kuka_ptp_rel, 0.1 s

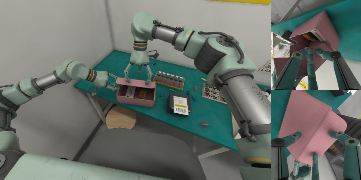R joints 97 -1 -89 63 152 -124 -71, 494 58 1003, -25 0 -97, -97 -1 25, 88, tips 0 -53 147, 46 25 147, -46 24 146. L joints 56 61 -60 116 -109 58 116, 500 177 930, 35 -65 -67, 22 75 -62, 10, tips 0 10 146, 11 -5 148, 9 -15 141. Torso joints 344. Base. Head 9 49. Camera 102 15 1375, 64 10 -76, 15 -99 0

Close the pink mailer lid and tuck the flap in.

R: PTP_REL {A1 -0.67, A2 1.12, A3 0.29, A4 4.48, A5 -5.01, A6 2.69, A7 1.39}
R: GRIP(89.3)
L: GRIP(15.4)
